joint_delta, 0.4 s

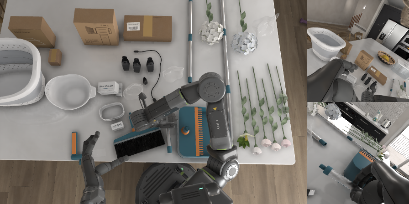R joints 132 28 -126 115 -57 107 18, 339 -228 1006, 3 -15 -99, -59 -80 10, 14, tips 16 31 124, 21 60 126, 4 60 125, -13 59 121, -28 57 110. L joints 118 37 -43 112 90 -89 115, 349 39 1384, 11 -86 -50, -99 -15 4, 96, tips 15 12 123, 21 -106 124, 4 -106 125, -13 -107 122, -28 -104 102. Torso joints 260. Camera 202 10 2171, 19 -20 -96, -70 -72 1

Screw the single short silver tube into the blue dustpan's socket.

R635476503497487548369486t499519494i499489496m500496498r500497499l500500500 L501499500499500499500500
